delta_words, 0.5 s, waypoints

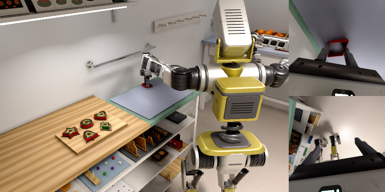R 594 521 1258, 0 100 0, 100 0 3, 110. L 0 695 1505, 0 100 0, 25 0 -97, 47. Base. Camera 722, -1 47 88, 100 3 0

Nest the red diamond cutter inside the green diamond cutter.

R right 0 L left 2 up 30 near 4 ccw 1 close 6 B500500500
